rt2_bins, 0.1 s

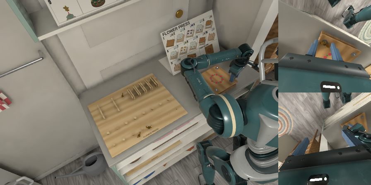R 286 -205 322, 0 0 -100, 0 100 0, 110. L 374 -42 76, 0 0 -100, -54 84 0, 41. Base. Camera -301 538 980, 62 0 -79, -15 -98 -12

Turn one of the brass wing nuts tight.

0 128 128 128 128 128 128 0 128 128 128 128 128 173 159 128 128 128
